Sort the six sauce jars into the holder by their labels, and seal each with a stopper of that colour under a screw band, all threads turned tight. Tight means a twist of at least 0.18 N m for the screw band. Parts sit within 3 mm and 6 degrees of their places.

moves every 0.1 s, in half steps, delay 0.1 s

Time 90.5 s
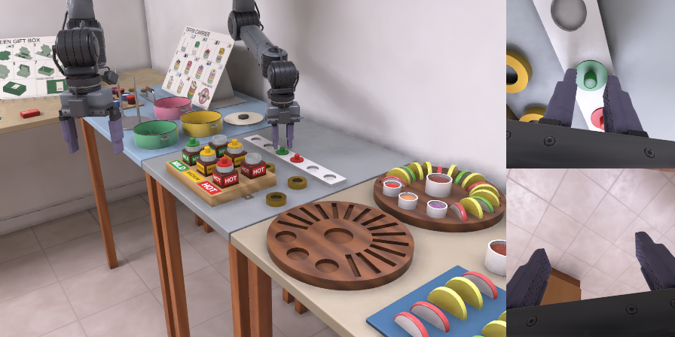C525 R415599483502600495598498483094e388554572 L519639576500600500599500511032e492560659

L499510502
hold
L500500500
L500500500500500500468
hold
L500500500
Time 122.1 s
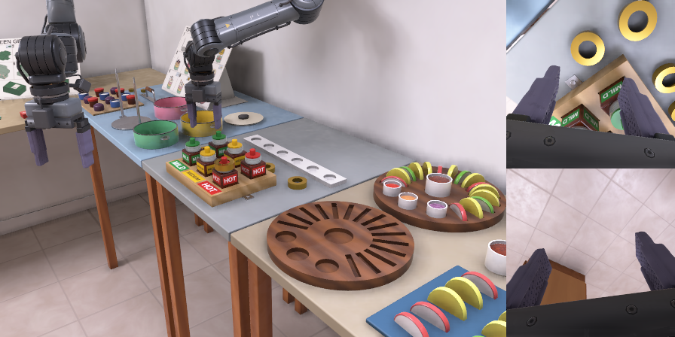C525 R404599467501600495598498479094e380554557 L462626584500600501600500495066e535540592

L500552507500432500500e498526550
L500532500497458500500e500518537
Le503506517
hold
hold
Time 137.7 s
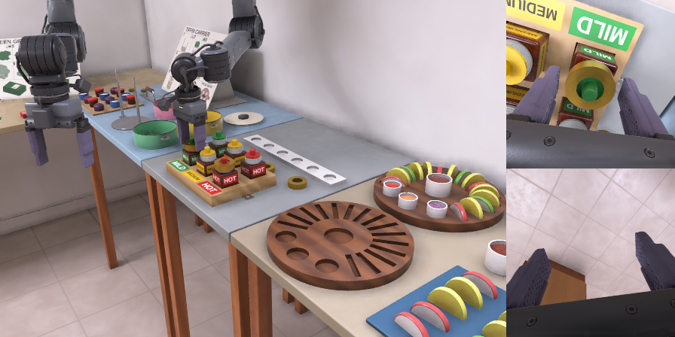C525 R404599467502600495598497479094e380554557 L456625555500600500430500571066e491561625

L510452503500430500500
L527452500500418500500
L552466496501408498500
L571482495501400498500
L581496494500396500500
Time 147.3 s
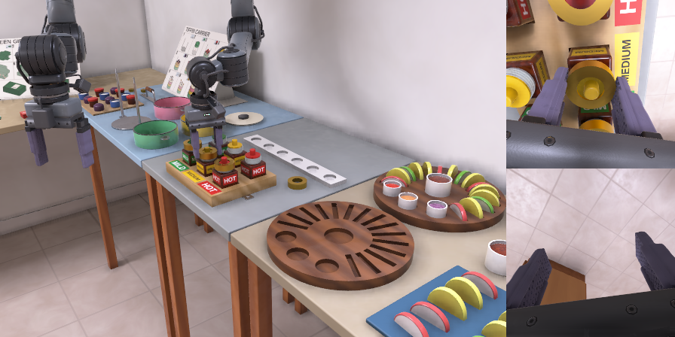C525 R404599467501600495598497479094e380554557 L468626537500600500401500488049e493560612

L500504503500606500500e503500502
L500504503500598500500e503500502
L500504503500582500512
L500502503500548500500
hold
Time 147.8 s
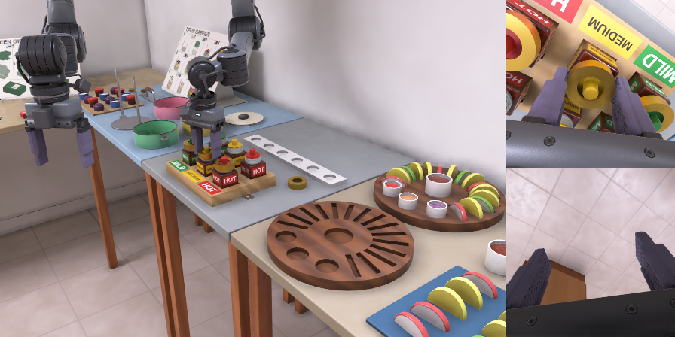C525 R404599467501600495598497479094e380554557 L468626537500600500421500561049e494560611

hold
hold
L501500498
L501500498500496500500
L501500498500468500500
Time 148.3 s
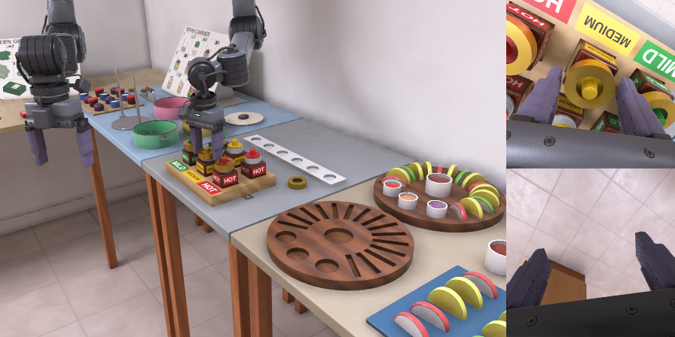C525 R404599467501600495598498479094e380554557 L468626538500600500421500561061e495560611

L498500499500436500500
L499500502500414500500e484504535
L499500502500404500500
L502500501498400499500
L501500498500398497500
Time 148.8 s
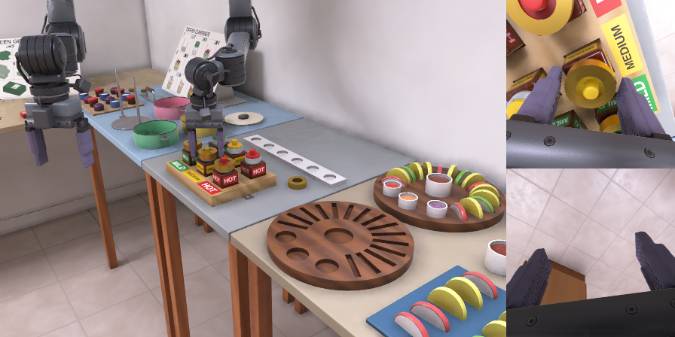C525 R404599467501600495598498479094e380554557 L468626538500600500401500485061e491561619

L500500500501398498500
L497500500500400500500
L500500500498400499500
L503500500498398499500
L500500500500398500500
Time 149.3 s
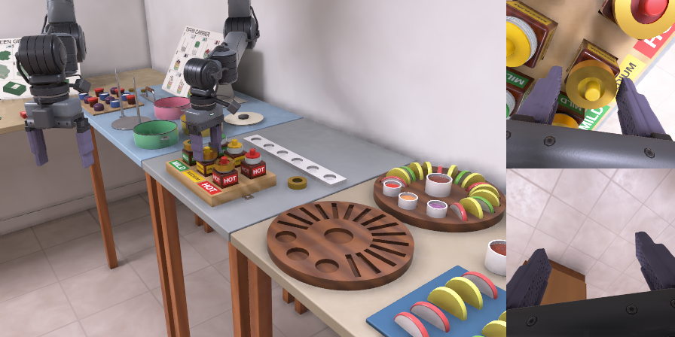C525 R404599467501600495598497479094e380554557 L468626538500600500458500409061e490561623

L500500500500398500500
L498500499500400500500
L500500500501400498500
L500500500501398498500
L500500500498400499500
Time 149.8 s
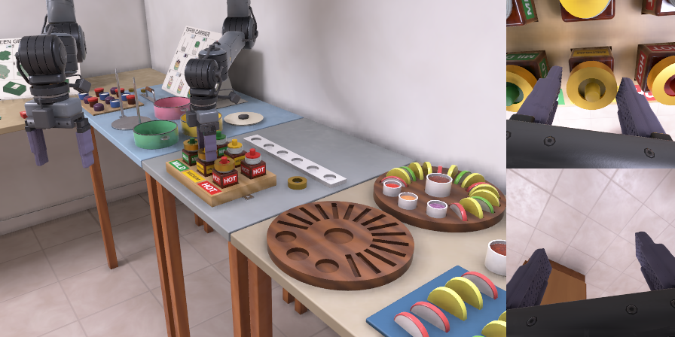C525 R404599467501600495598498479094e380554557 L468626538500600501553501415061e489561625

L500500500498410499500
L500500500500424500500
L500500500500456500500
hold
hold
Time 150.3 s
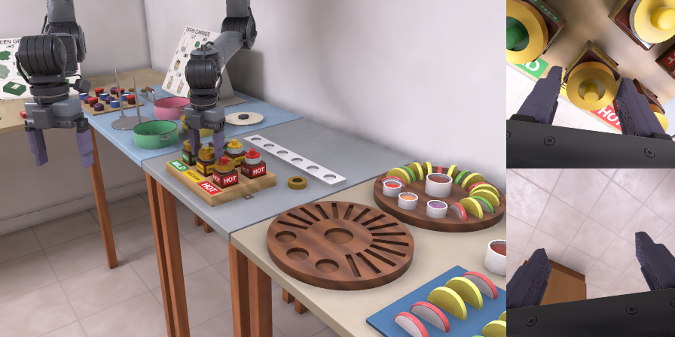C525 R404599467501600495598498479094e380554557 L468626538500600500590500456061e489561625

L501500498500500500477
hold
hold
hold
hold
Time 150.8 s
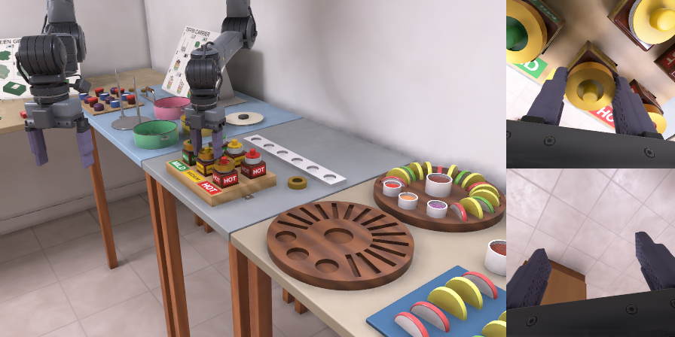C525 R404599467501600495598498479094e380554557 L468626538500600500590500456050e489561625

hold
L500500500500506500490
L500500500500536500500
L499500502500568500500
L499500502500590500500
L499500502500602500500
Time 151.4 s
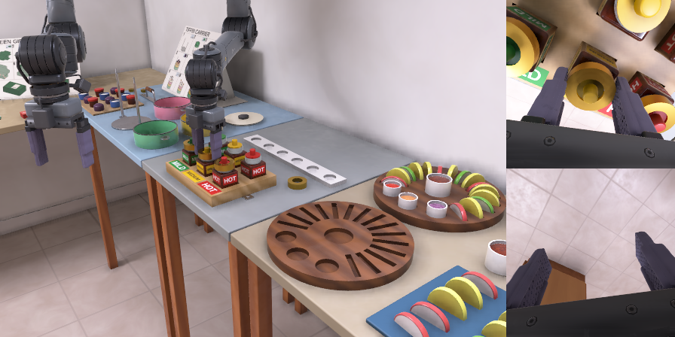C525 R404599467501600495598497479094e380554557 L468626538500600500568500427050e490561625

L497500500502608501500
L497500500502608501500
L497500500500606500500
L499502502500606500500
L500502500502608501500e500500493
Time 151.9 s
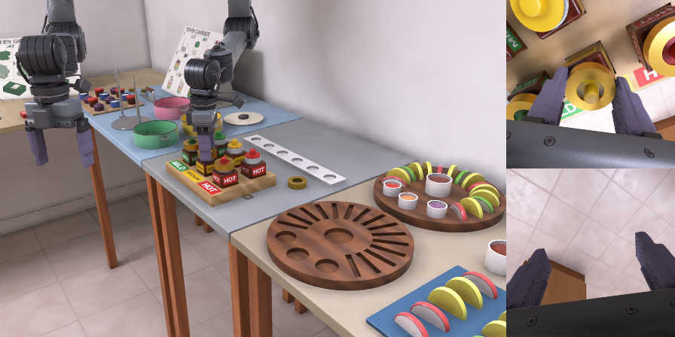C525 R404599467501600495598497479094e380554557 L468626538500600500472500404050e491561623

L499502502502608501500
L499502502500608500500
L499502502500608500500
L499502502500608500500
L500502500499606502500
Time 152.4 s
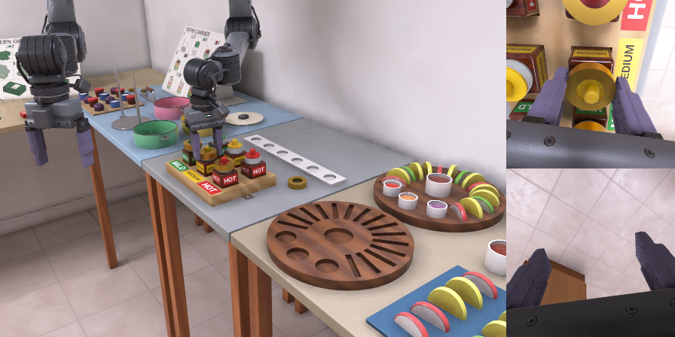C525 R404599467501600495598497479094e380554557 L468626537501600500403501476050e492561618

L500502500500600503500
L500502503502592501500
L500500500500574500500
L498500499500556500500
L497500500500530500500
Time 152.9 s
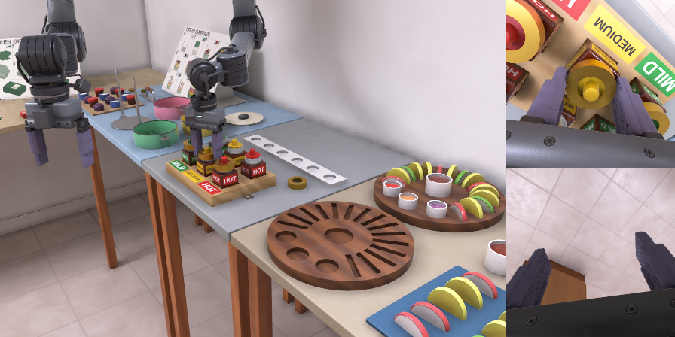C525 R404599467501600495598498479094e380554557 L468627538500600500417500556051e496560611

hold
hold
L499500502502500501516
hold
hold
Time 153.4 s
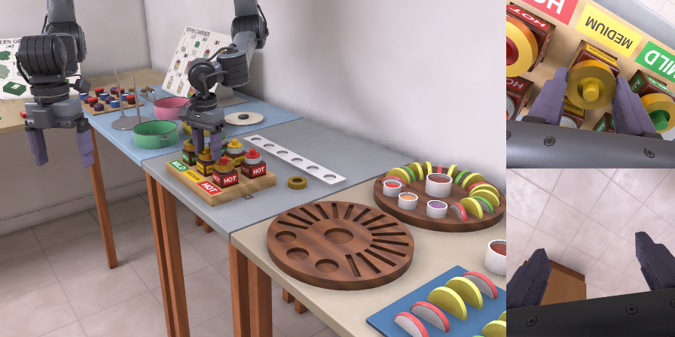C525 R404599467501600495598498479094e380554557 L468627538500600500422500562050e496559611

hold
hold
L500500500500500500500
L501492498500488500500e482504511
L501478498500464500500e453508530
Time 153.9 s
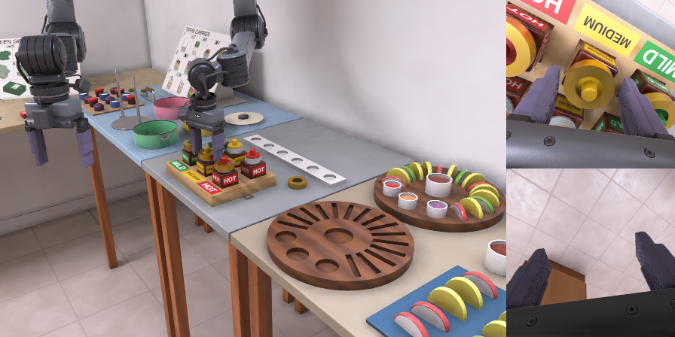C525 R404599467501600495598497479094e380554557 L468627538500600500421500562066e495560612

L498466503500440500500e439508540
L500460510501426498500e445504542
L505466524501416498500e462502552
L510478544500408500500e485502565
L514490559498400499500e504502577
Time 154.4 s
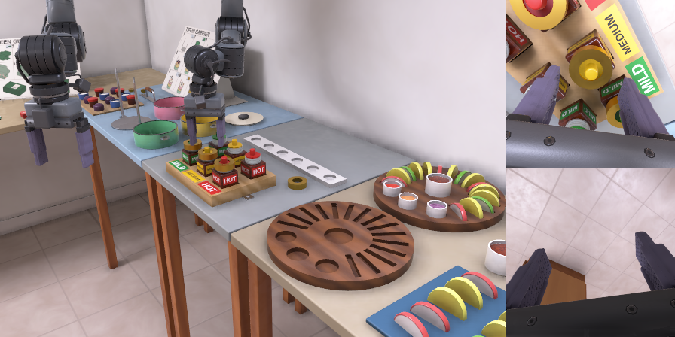C525 R404599467501600495598497479094e380554557 L469618541499600501400499500066e482561626

L514498562500398497500e517500579
L513500561501398498500e522496575
L513500561500398500500
L513502561500398500500
L514504562500398500500
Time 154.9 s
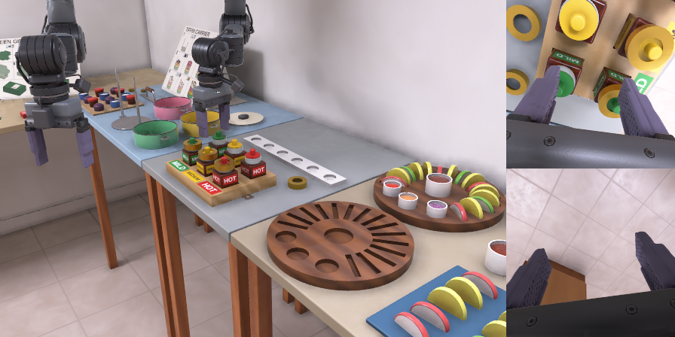C525 R404599467502600495598497479094e380554557 L472617559500600500445500417066e488559647

L513502561500398500500
L513502561500398500500
L513504561500398500500
L514504562501398498500
L513508561501398498500
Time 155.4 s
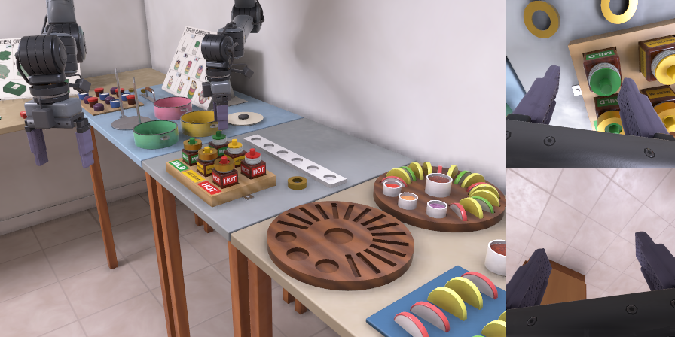C525 R404599467502600495598497479094e380554557 L476618576500600500540500408066e498552665

L512516558500396500500
L512526555500396500500
L509536549500398500500
L509546539500398500500
L506552526500400500500
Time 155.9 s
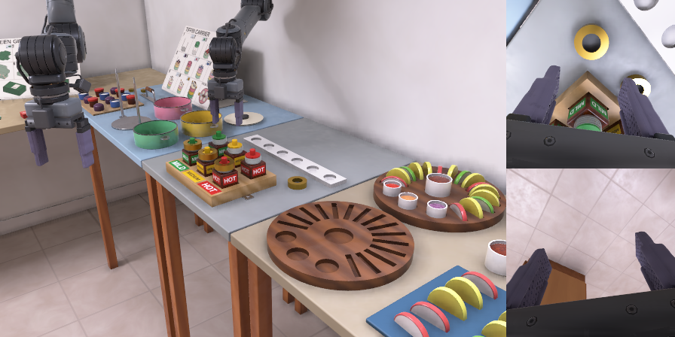C525 R404599467502600495598497479094e380554557 L479625591500600500599500484066e500546676

L503552517500410500500
L501544508501428498500
L500528503501452498500
L503510500
L502502501500496500500
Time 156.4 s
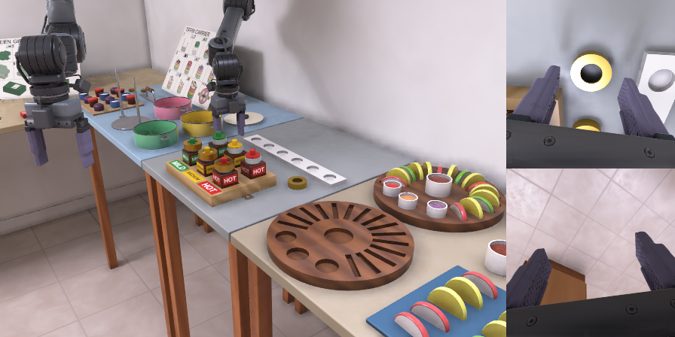C525 R404599467501600495598498479094e380554557 L480636594500600500587500549066e486546676

hold
hold
hold
L500512500
L500526500
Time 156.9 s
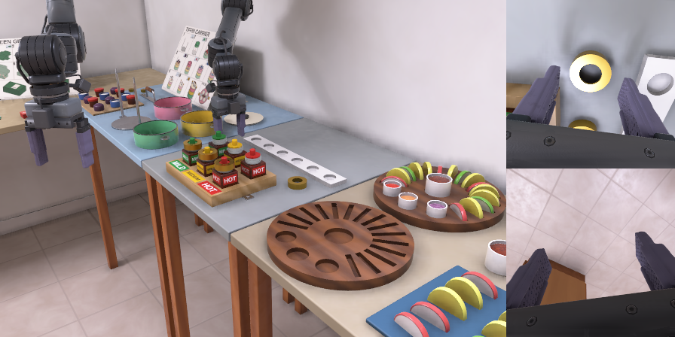C525 R404599467501600495598498479094e380554557 L480636594500600500587500549066e485546676

L498530499
L501528498
L500524500
L502520501500500500472
hold
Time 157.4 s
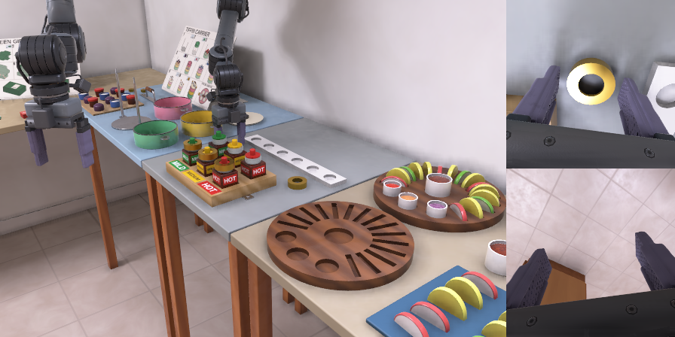C525 R404599467501600495598498479094e380554557 L480644594500600501587500549066e481547673

hold
L498500499
hold
L500500500
L500496500500500500490
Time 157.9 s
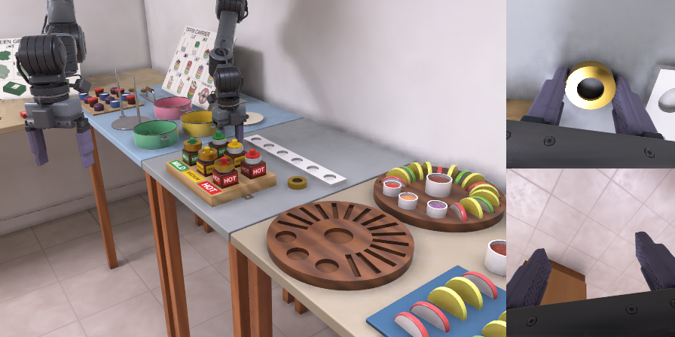C525 R404599467501600495598498479094e380554557 L480644594500600501587500549050e481547673

L500478500500500500490
L501456498500492500500
L501442496500460500500
L499438492500426500500
L493440485500408500500
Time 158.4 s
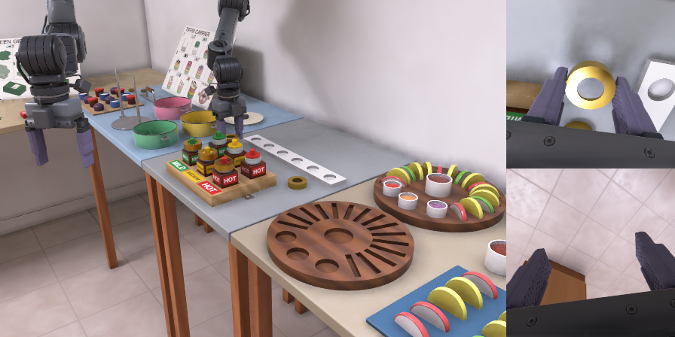C525 R404599467502600495598497479094e380554557 L480634594500600500574500567050e481546675

L495446476501404498500
L495452469501406498500
L493458465500408500500e616538419
L491464459502408501500e634532394
L494470454503406500500e624520377
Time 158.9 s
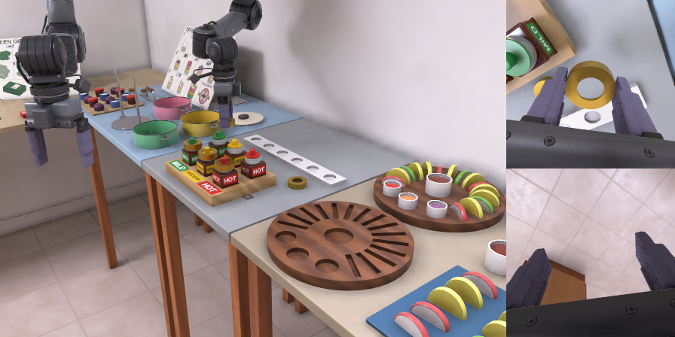C525 R404599467501600495598498479094e380554557 L477620586500600499493501600050e505555657

L494474451503406500500e582508401
L492478453500410500500e538504441
L488484452500412500500e505506466
L487490446500408500500e484510471
L490502453500414500500e471512482
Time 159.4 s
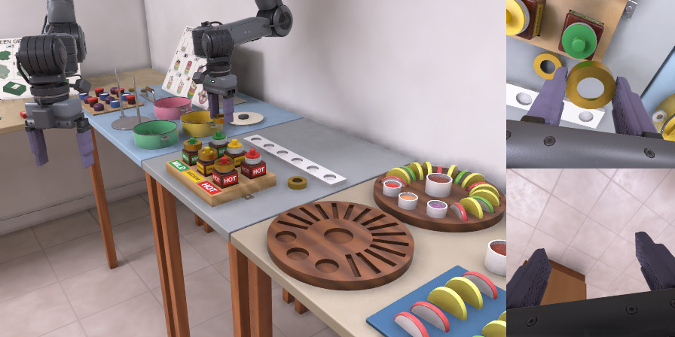C525 R404599467501600495598498479094e380554557 L475614573500600500419500558050e515557640

L494516471500432500500e466512493
L497518490500458500500e472506497
L500508497498482499500e488502499
hold
hold
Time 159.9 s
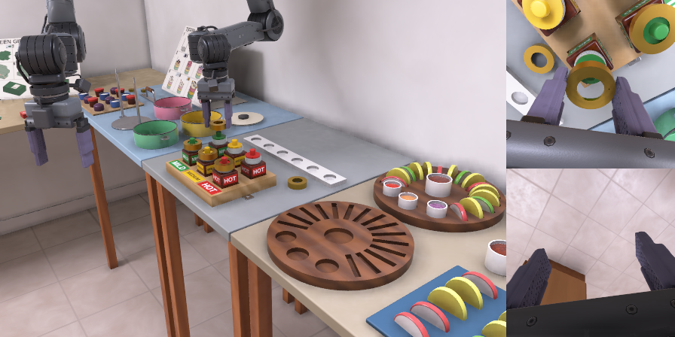C525 R404599467501600495598498479094e380554557 L474617567500600500401500517050e510558639

hold
L500516497
L500530497
L497532500
L502526501
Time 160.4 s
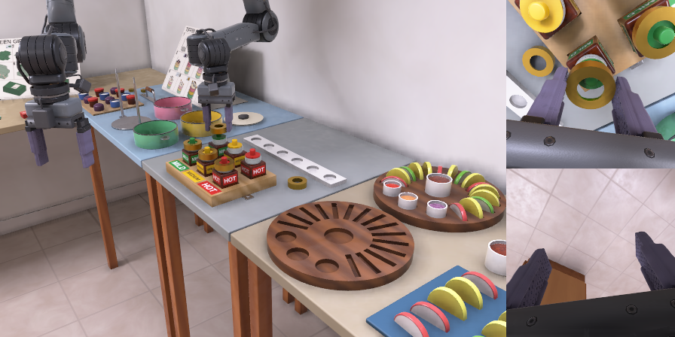C525 R404599467501600495598498479094e380554557 L473621567500600500402500518050e501559642

L502522501
L500518500500506500500
L500510500500534500500
L500506500500566500500
L500506500500590500500
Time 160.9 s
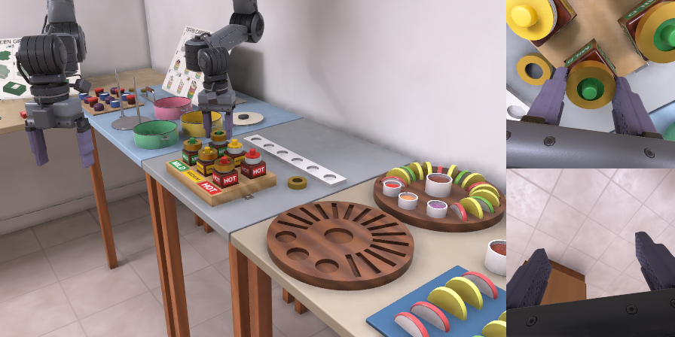C525 R404599467501600495598497479094e380554557 L474625567500600500406500535050e495559646

L500506500500604500500
L500506500500608500500
L500504500500608500500
L500504500500608500500
L499504502500608500500
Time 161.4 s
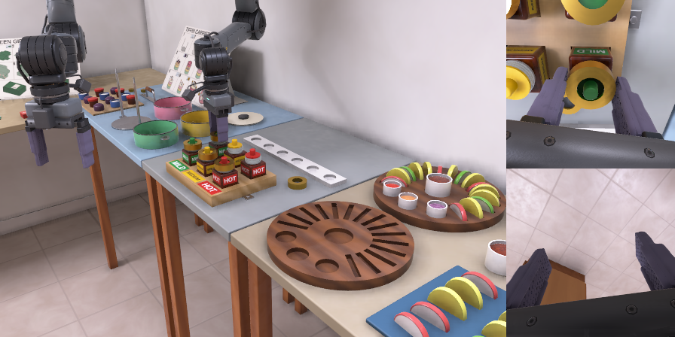C525 R404599467501600495598497479094e380554557 L474625567500600501477499597050e497558651

L499504502500608500500
L499504502500608500500
L499504502500610500500
L499504502500610500500
L499504502500608500500
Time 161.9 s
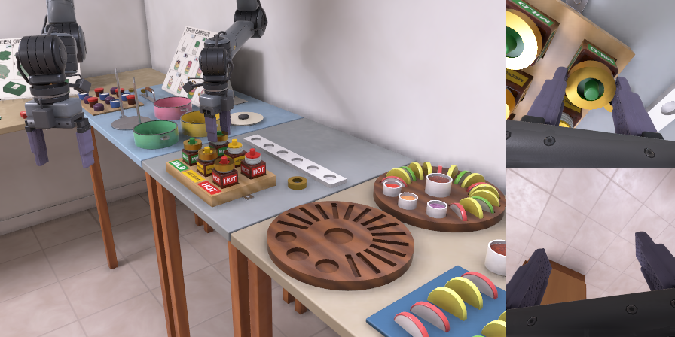C525 R404599467502600495598497479094e380554557 L474625567500600500572500570050e497557653

L499504502500608500500
L499504502500610500500
L499504502502610501500
L499504502502608501500
L500504500500608500500
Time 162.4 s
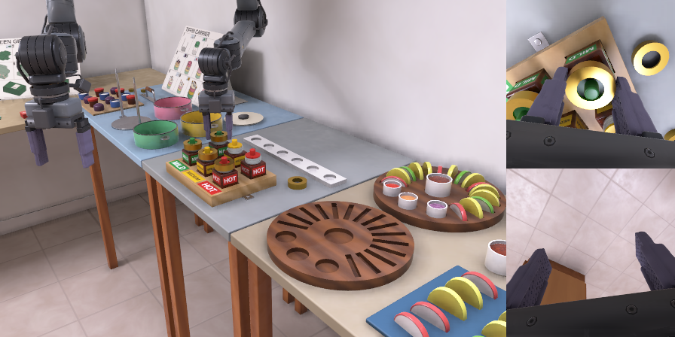C525 R404599467501600495598497479094e380554557 L474625567500600500597500474050e497557652

L500504500500608500500
L500504500502608501500
L500504500502610501500
L500504500500610500500
L500504500500608500500
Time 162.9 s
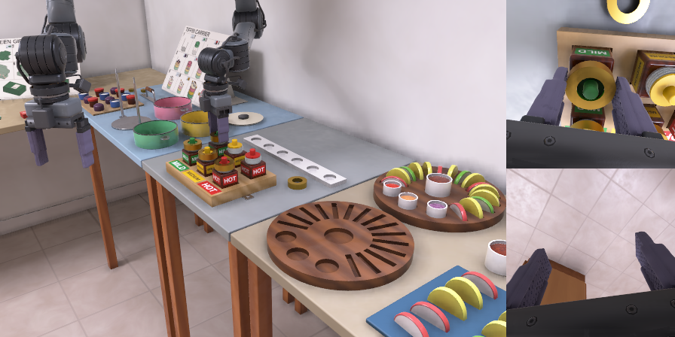C525 R404599467501600495598498479094e380554557 L474626567500600500527500404050e496558648

L500504500500608500500e503508465
L501502498500608500500
L501502498500608500500e505502484
L500502500500610500500e508498496
L500502500500608500500e508500496
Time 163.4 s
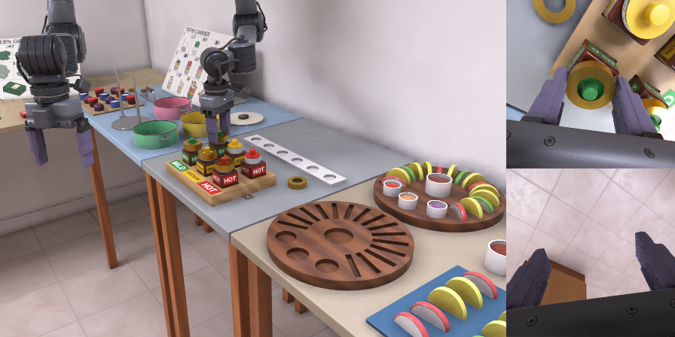C525 R404599467501600495598498479094e380554557 L474626567500600500432500427050e497560643

L500502500500608500500e504500498
L500502500500608500500e506500499
L498502499500608500500e504500501
L498502499500606500500e506500499
L498502499500596500500e506500495
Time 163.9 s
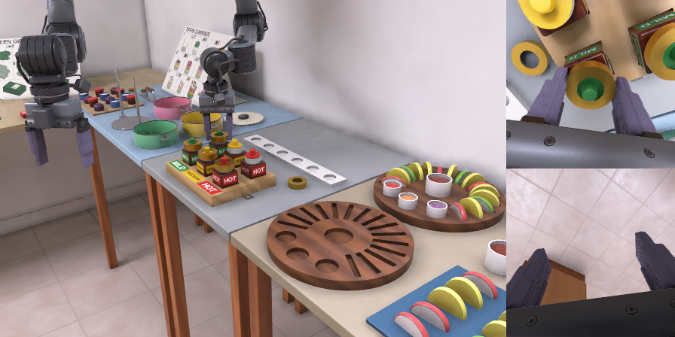C525 R404599467501600495598497479094e380554557 L474626567500600500402500521050e497560643

L498502499500580500511e505500494
L500502500500548500500
hold
hold
L501500498500500500500
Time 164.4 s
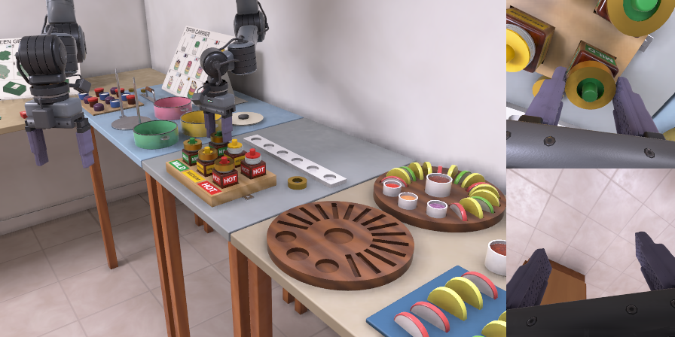C525 R404599467501600495598498479094e380554557 L474626567500600500423500564061e498560642

hold
L500500500500494500500
L500500500500468500500
L500500500500438500500
L500500500500414500500
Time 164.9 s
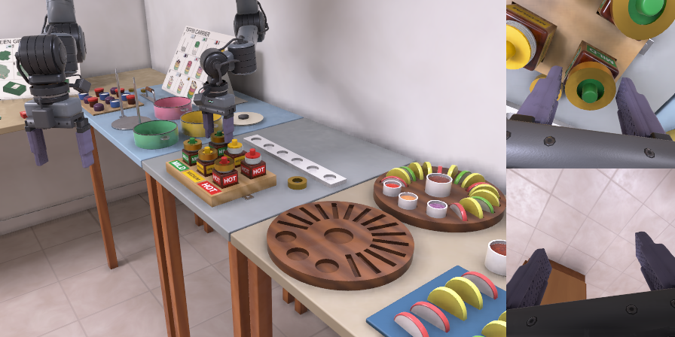C525 R404599467501600495598498479094e380554557 L474626567500600500413500550061e496560644

L500500500500402500500
L500500500498398499500
L499500502498400499500
L502498501500400500500
L500500500500398500500
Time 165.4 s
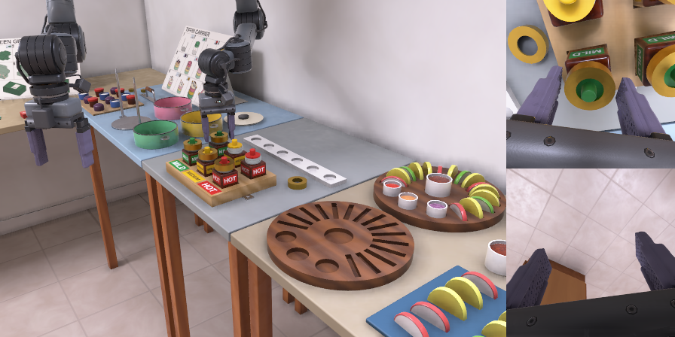C525 R404599467502600495598497479094e380554557 L474626567500600500409500459061e496558650

L500500500500398500500
L503500500500400500500
L498500499501400498500
L498500499500398497500
L500500500498398499500
